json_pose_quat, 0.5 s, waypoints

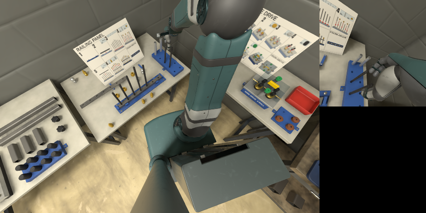R 581 -65 276, -1 0 -100, 99 -15 -1, 45, tips 15 17 124, 24 77 125, 6 78 125. Base. Camera -6 157 814, 35 -10 -93, -28 -96 0
{"arm": {"position": [0.581, -0.065, 0.276], "rotation": [0.001, -0.757, -0.654, 0.004], "gripper": 0.045, "thumb": [0.015, 0.017, 0.124], "index": [0.024, 0.077, 0.125], "middle": [0.006, 0.078, 0.125]}, "base": [0.000, 0.000, 0.000]}

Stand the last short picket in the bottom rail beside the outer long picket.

{"arm": {"position": [0.602, -0.102, 0.251], "rotation": [-0.002, -0.762, -0.647, 0.003]}}
